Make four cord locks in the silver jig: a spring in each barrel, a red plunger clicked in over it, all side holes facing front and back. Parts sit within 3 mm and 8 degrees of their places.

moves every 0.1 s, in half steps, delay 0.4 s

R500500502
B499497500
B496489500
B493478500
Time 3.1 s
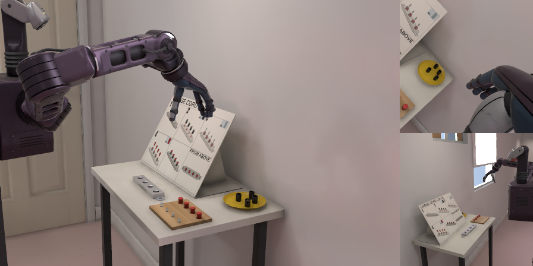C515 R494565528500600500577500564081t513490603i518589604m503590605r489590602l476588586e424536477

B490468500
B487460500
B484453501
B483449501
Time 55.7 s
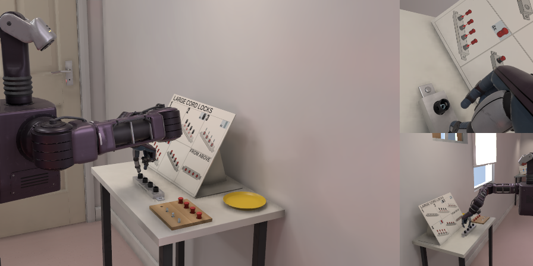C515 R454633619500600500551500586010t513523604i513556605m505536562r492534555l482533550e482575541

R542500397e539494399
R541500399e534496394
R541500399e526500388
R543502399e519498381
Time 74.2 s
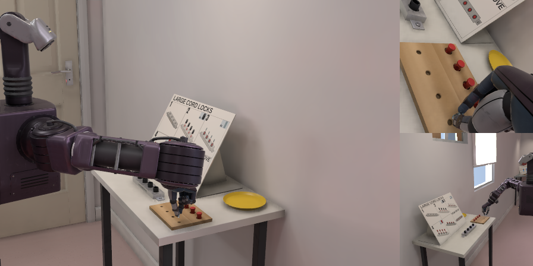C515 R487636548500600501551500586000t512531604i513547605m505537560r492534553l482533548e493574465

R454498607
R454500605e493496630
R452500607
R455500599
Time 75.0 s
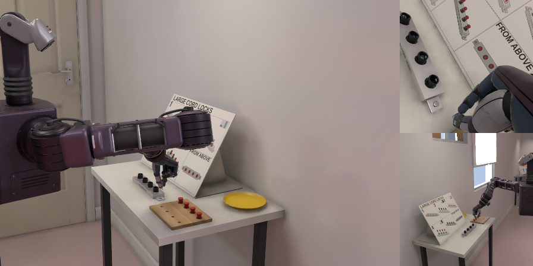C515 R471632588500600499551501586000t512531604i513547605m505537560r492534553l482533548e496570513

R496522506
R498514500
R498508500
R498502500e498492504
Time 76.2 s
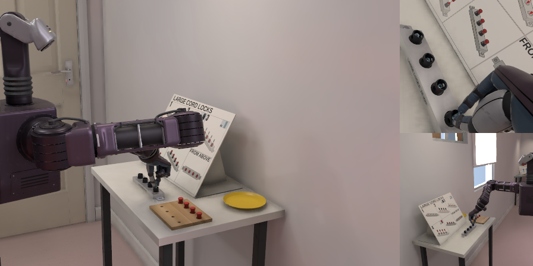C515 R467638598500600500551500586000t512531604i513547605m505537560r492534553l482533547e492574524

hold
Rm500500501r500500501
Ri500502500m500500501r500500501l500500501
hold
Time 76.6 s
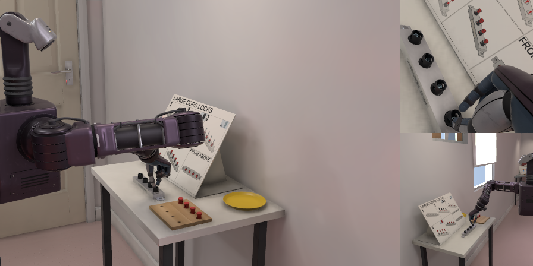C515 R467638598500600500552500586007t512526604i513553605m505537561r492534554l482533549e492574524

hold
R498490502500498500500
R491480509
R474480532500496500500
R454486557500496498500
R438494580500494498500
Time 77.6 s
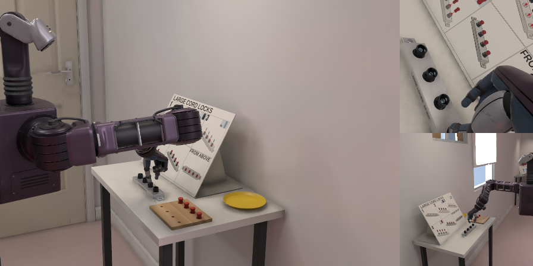C515 R461634605500600500549500587014t512521604i513558605m505537562r492534555l482533550e487573534

R478520524
R493518508
R498510504
R500504502
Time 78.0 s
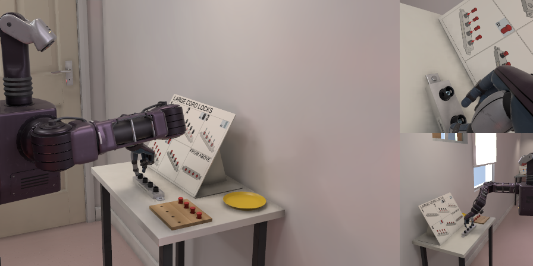C515 R449636621500600499546501589014t512521604i513558605m505537562r492534555l482533550e477575548

R502504504
R502504504
R502504506
R504504506i499503501
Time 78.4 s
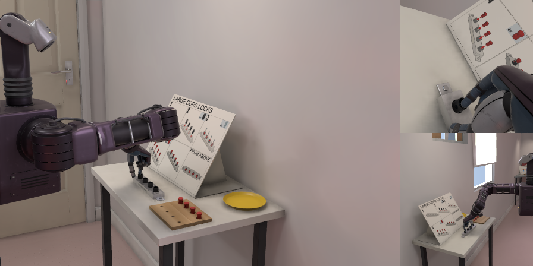C515 R447638623500600500545500589014t512521604i513557605m505537562r492534555l482533550e475577549

R504500506
R502488502i499500500
R502478496i500500499
R518478479
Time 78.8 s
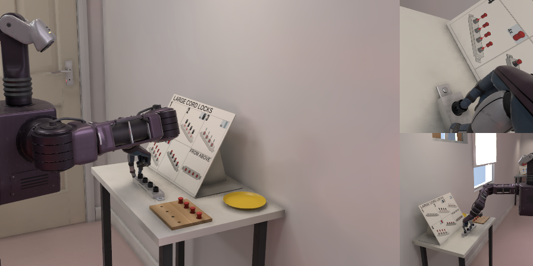C515 R448639624500600500545500589014t512521604i513558605m505537562r492534555l482533550e475577549

R533486464
R535492462
R526498472e522486474
R511500487e509488489
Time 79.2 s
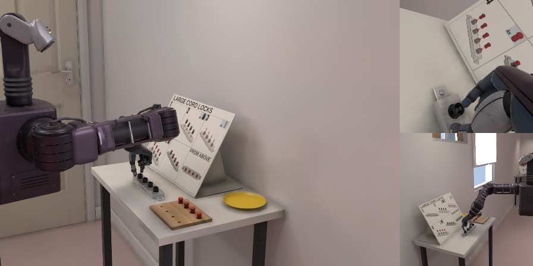C515 R449636624500600500545500589014t512521604i512558605m505537562r492534555l482533550e477576548

R502500496e504496494
hold
hold
hold
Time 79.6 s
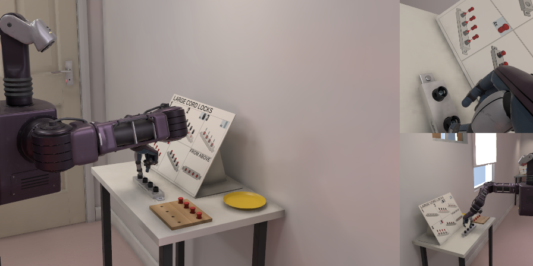C515 R455635618500600501545500589014t512521604i513558605m505537562r492534555l482533550e482573542

R498490498498506500500
R503484492500514500500
R520486473500526500500
R540494451500536498500e518488475
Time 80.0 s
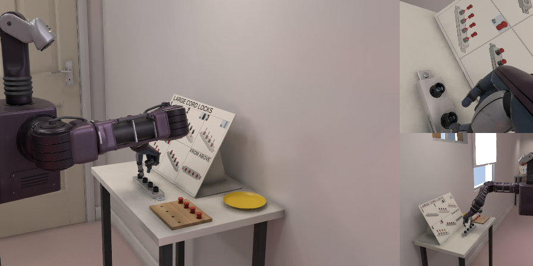C515 R455635618500600500545500589014t512521604i513558605m505537562r492534555l482533550e482574542

R557498432500546498500e523466464
R564500420500552500500e519444461
R568498417498558500500e511430465
R568498415498560500500e502428470
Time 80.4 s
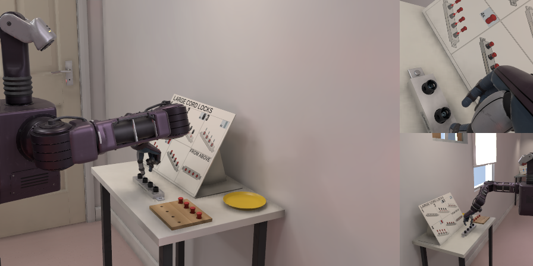C515 R459633613500600500559500581014t512521604i513558605m505537562r492534555l482533550e484572539

R568500415498560500500e496430474
R568502417498558500500e494438475
R562508426498552500500e502464474
R551516438498544500500e508492478
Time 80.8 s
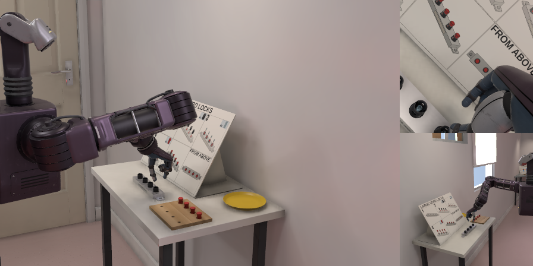C515 R473633597500600500585500553014t512521604i513558605m505537562r492534555l482533550e486560532

R531522460498532498500e504506494
R515522481498522498500e497506510
R502514496498512498500e495504514
R498506500e497502508
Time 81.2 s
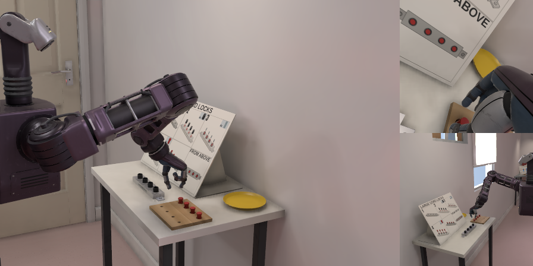C515 R485635582499600500598501520014t512521604i513558605m505537562r492534555l482533550e487552527

R498502500500502500500e500500502
R498500500
hold
R498502500
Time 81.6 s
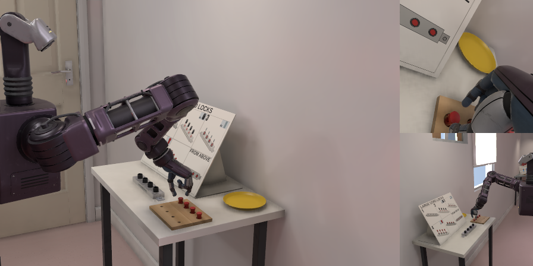C515 R487638579500600500600500509014t512521604i513558605m505537562r492534555l482533550e486553528

R498506500
R498512502
R496516502
R496516502
R498514500
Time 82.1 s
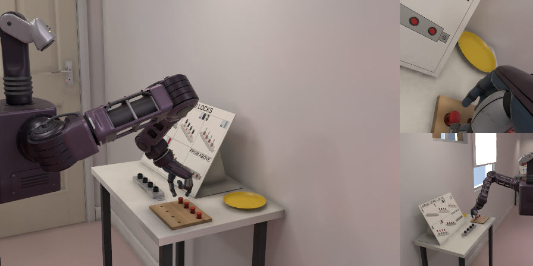C515 R487639579500600500600500509014t512521604i513558605m505537562r492534555l482533550e486554528

R498508500
hold
hold
Rt500505500i500497500
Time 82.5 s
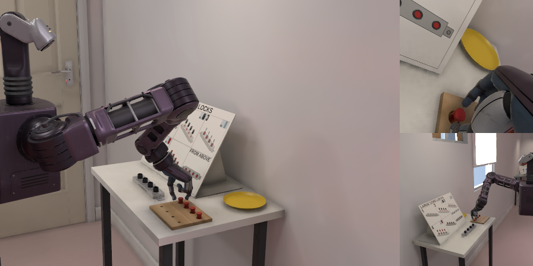C515 R487642579500600500600500509014t512521604i513558605m505537562r492534555l482533550e487556529

R498500500
Ri500497500
Rt500504500i500497500
Rt500504500i500497500
Rt500504500i500497500
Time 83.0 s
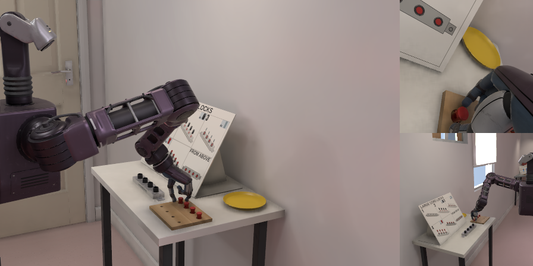C515 R487643579500600500600500509011t512523604i513557605m505537562r492534555l482533550e487556530

Rt500504500i500497500
Rt500504500i500497500
Rt500502500i500499500
Rt501504498i501497499m500500498r500500499l501500499
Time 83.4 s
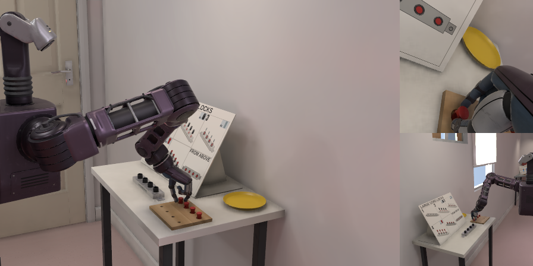C515 R487643579500600500600500509005t512528604i513554605m505537562r492534555l482533550e487557529

R498498502500498500500m500500497r500500498l500500498
R498490502500492500500t501505499i501495499r500500497
R496478502500486500500m500500497l500500498
R491458507500476500500
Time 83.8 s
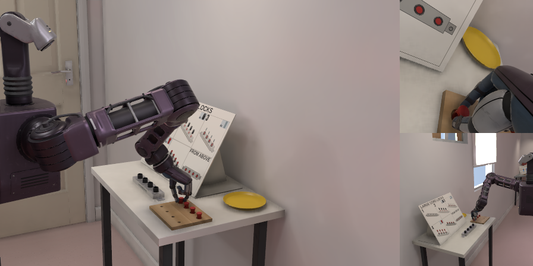C515 R487643579500600500600500509003t512529605i513553605m505537562r492534555l482533550e487557529

R480444521500466500500r500501499l500501498
R462446547500456500500e482460503
R440460574500448500500e474476528
R427478591500440500500e485512535
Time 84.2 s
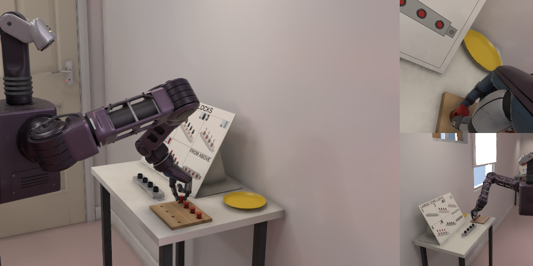C515 R487640579500600500599500516002t513530605i513552605m505537558r492534552l482533548e487553527

R425492595500438500500e498544534
R425498595500436500500e499558536
R425500595502436500500e491552541
R423500597502440500500
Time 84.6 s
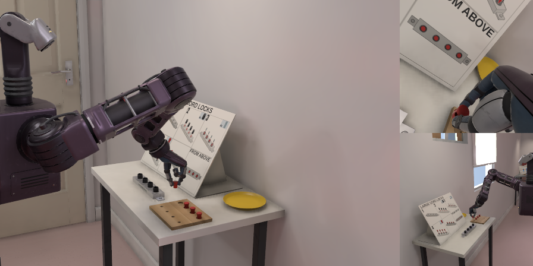C515 R479631590500600500589500546002t513530605i513552605m506537558r492535552l482534546e484549530

R423502597502444500500
R427508589502450500500
R438514576502458502500
R460520551502468502500e480544533
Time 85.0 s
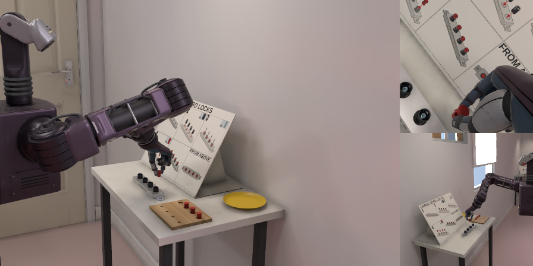C515 R466630607500600499565501576002t513530605i513552605m506537558r492535552l482534546e483557536

R480524527502478500500e497540510
R493518508502488500500
hold
hold
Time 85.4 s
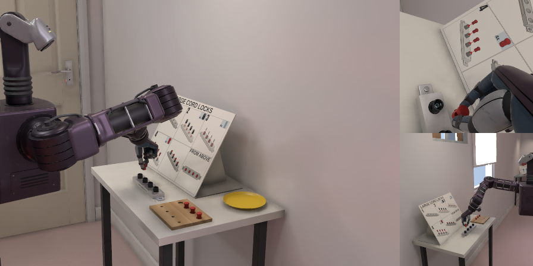C515 R451632626500600499532501595002t513530605i513552605m506537558r492535552l482534546e474565549

hold
hold
R498502498504500502500
R498504496506498502500
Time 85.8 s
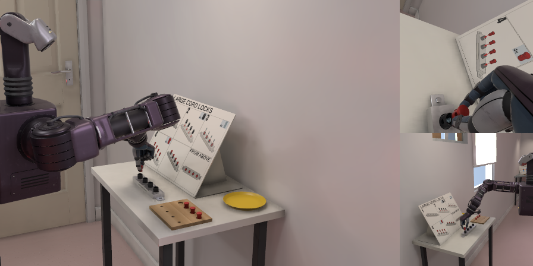C515 R450635628500600500524500597002t513530605i513552605m506537558r492535552l482534546e475568549

R498508496504498502500
R498512498
R498516500
R498514500
hold
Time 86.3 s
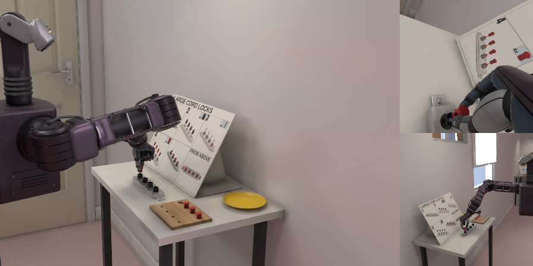C515 R450635628499600503524498597002t513530605i513552605m506537558r492535552l482534546e476569548

hold
hold
hold
Rt501502499i500498499
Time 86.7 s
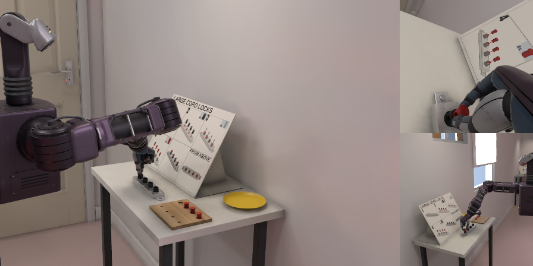C515 R450638628498600503524498597002t513530605i513552605m506537558r492535552l482534546e476571548

Rt500501500i500499500
Rt500498500i500502500
Rt500496500i500504500
Rt500490500i500508500m500500501r500500501l500500501
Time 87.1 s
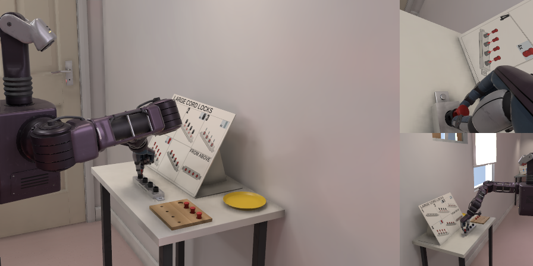C515 R450638628498600503524498597002t513530605i513552605m506537558r492535552l482534546e476571548

Ri500505500m500499503r500500502
Rt500495500i500501500r500499502l500500501
Rm500500503r500499502l500500501
R498494500i499499500r500500502l501499503
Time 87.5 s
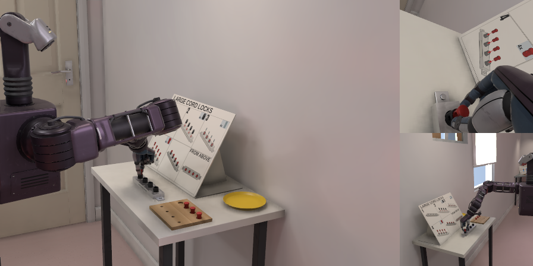C515 R450638628498600503524498597006t513527605i513555605m506537558r492535552l482534546e476571548

R498484500
R496478494498500498500m500500501
R497480486496500498500
R496488478496500498500
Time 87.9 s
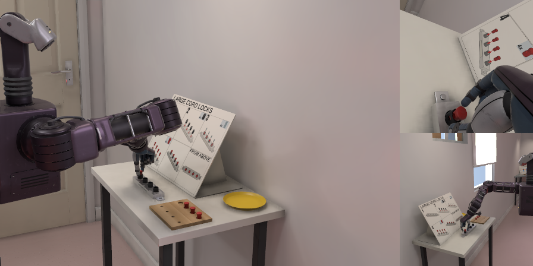C515 R450638628498600503524498597014t513520605i513558605m506536561r492534554l482534547e476571548

R496498478
R497508484498500498500
R499514492
R498516498
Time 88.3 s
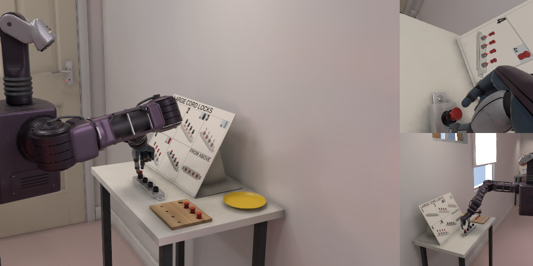C515 R450635626499600501524499597014t513520605i512558605m506536562r492534555l482533550e477568547

R498518500
R498522498
R498524498
R498518498
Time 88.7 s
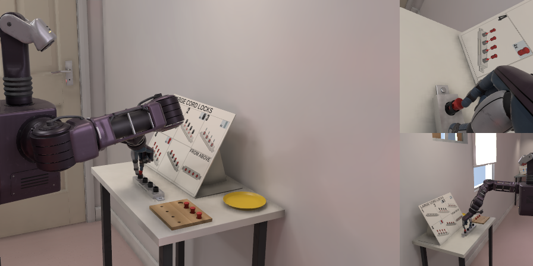C515 R449635623501600501524499597014t513520605i512558605m506536562r492534555l482533550e478569546

R498510498i501500501
R498500502
R497490510e489486509
R499490520
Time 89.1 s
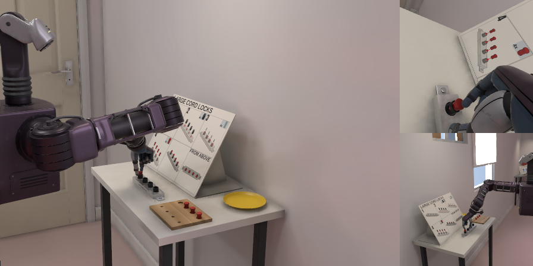C515 R449636623501600502524498597014t513520605i512558605m506536562r492534555l482533550e478569546

R500498526
R500510522
R499518512i499500500
R498518504e502524500
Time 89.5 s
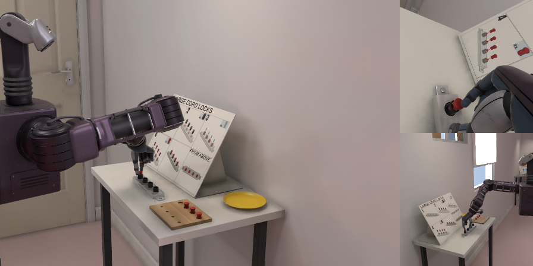C515 R449635624500600500524500597014t513520605i513558606m506536562r492534555l482533550e476568547

hold
R498502498500500500500
hold
R498500500
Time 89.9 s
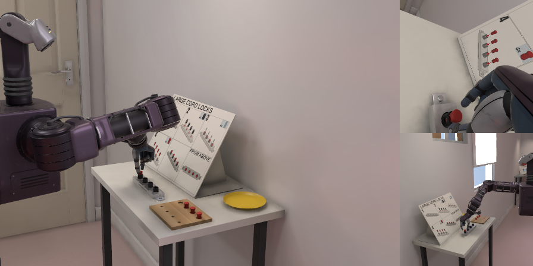C515 R450637628500600500524500597014t513520605i513558606m506536562r492534555l482533550e475571549

Rt500506500i501493500
hold
Rt500506500i501493500
Rt500506500i501493500
Rt500503499i500496499
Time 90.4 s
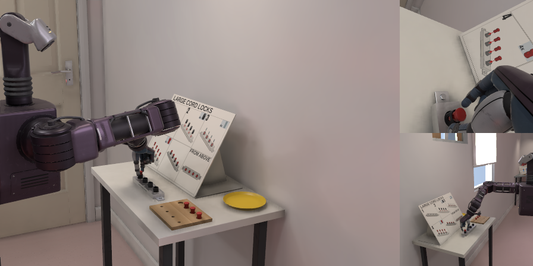C515 R450638628500600500524500597014t513520605i512558606m506536562r492534555l482533550e475572549

Rt500505498i500494498m500500498r500500499l500500499
Rr500500497l500500498
R498496500i501495498m500500497
R498492500m500500497l500500498
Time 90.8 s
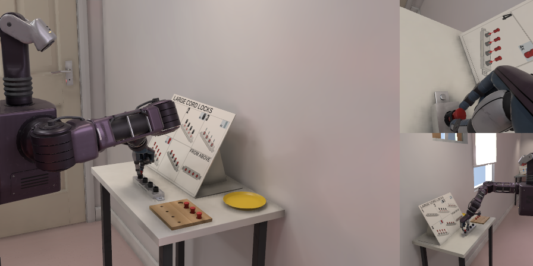C515 R450638628500600500524500597005t513526605i513552607m506536562r492534555l482533550e475572549

hold
Rr499500499
hold
hold
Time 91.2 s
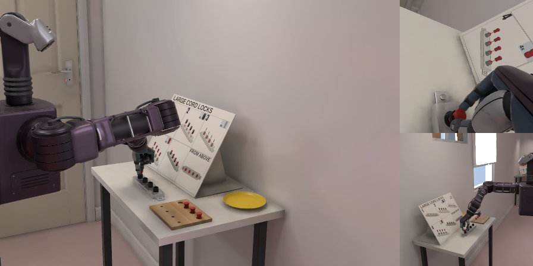C515 R450638628500600500524500597005t513526605i513551606m506537560r492534553l482533548e475572549

R500502500500502500500
R498506500
R498506500500502500500
hold
hold
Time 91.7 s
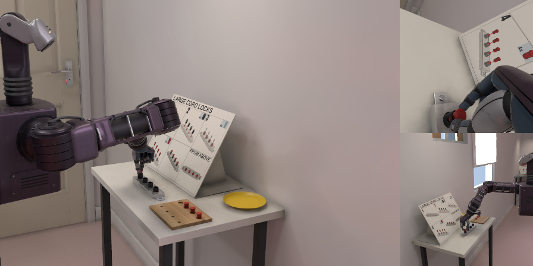C515 R450637628500600500524500597005t512526605i513551605m506537558r491534552l482533547e475572549

hold
Rt500503499i500498499
Rt501500500i500499500
Rt500498500i500502500
Rt500496500i500504500
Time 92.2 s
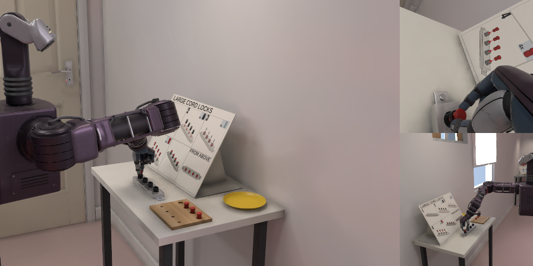C515 R450638628500600500525500597005t512526605i513551605m506537558r491534552l482533547e475572549

Rt500494500i500507500m500500501r500500501l500500501
Rt500496500m500500502r500500502
Rt500499500m500499503l500500501
Rm500500502r500500502l500500501
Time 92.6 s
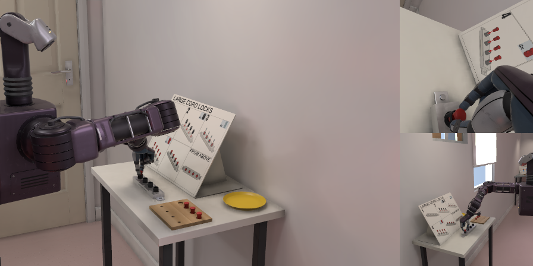C515 R450638628500600500525500597009t513524605i513553605m506537558r491534552l482533547e475572549

R498492498i499500500m500500502l500500501
R498482498500496500500r500500502l501500501
R507472486500494500500l501500501
R522468468500490500500
R540470443500488500500l500500501e546472443
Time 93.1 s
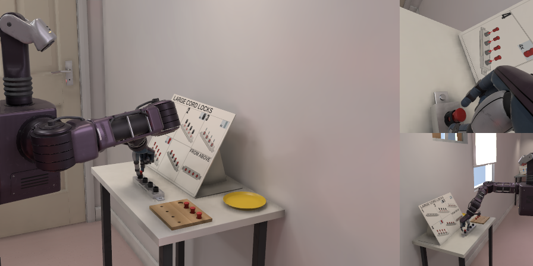C515 R450638628500600500525500597014t513520605i513559606m506536561r491534554l482533548e475572549

R556482424500486500500e558472420
R565492412500484500500
R567498409500480500500
R567498409500480500500
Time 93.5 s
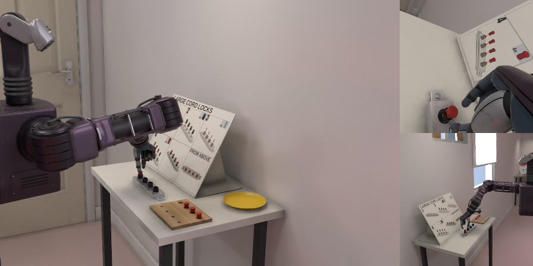C515 R453633624500600500520500598014t513521605i512559606m506536562r491534556l482533550e481568542

R565500408498478500500e537488400
R565500410498478500500e530486398
R565500410498480500500e521488401
R565502410498482500500
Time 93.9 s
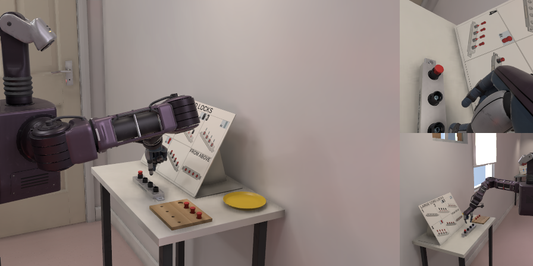C515 R466631607500600501508499600014t513521605i512559606m506536562r491534556l482533550e492565522

R565502410500482500500
R560510416500482500500
R551524428498486500500
R536532450498488500500
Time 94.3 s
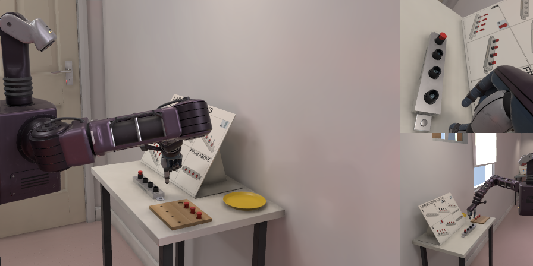C515 R479631588500600500494500600014t513521605i512559606m506536562r491534556l482533550e497563502

R518530475498492500500
R505522492500494500500
hold
hold
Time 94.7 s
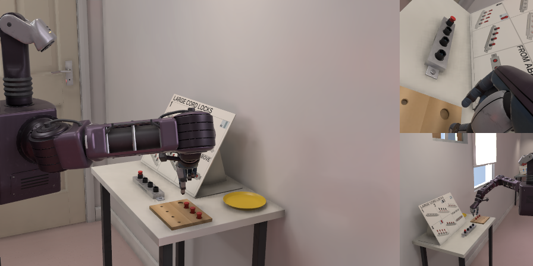C515 R491634572500600500484500599014t513521605i512559606m506536562r491534556l482533550e498569487

hold
R498506500498500498500
R498512500
R498516500e501502508
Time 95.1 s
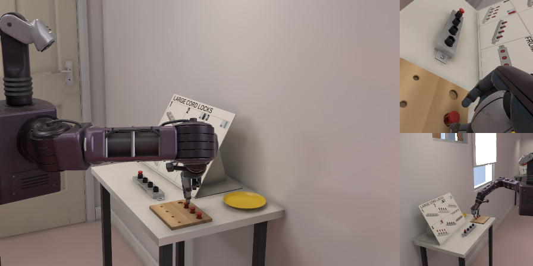C515 R492638571500600500480499598014t513521605i512559606m506536562r491534556l482533550e498571486

R496516502e502502506
R496514502e500500502
R498512500
R498506500
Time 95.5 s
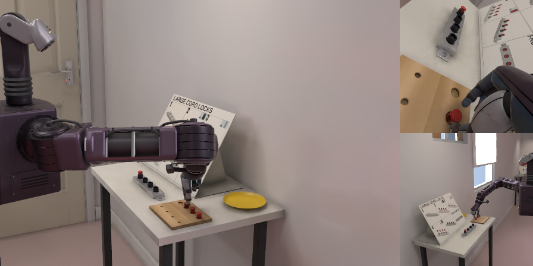C515 R493640570500600500480500598014t513521605i512559606m506536562r491534556l482533550e498571487

hold
hold
hold
Rt500505500i501493500
